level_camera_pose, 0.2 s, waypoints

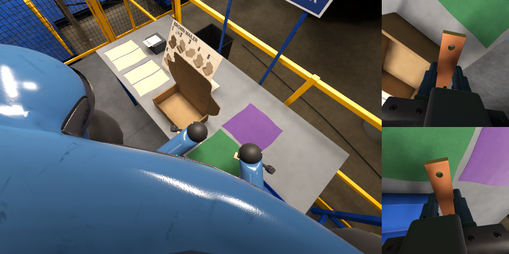R 277 725 137, 32 95 7, 41 -20 89, 30. L -2 713 259, -12 95 28, -41 21 -89, 30. Base. Camera 833, 0 92 40, 100 0 0
R569681284532595507541480589030 L499678315488595528459521411030 B500500500

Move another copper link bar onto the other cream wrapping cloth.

R569677284532595507541480589000 L499674315488595528459521411000
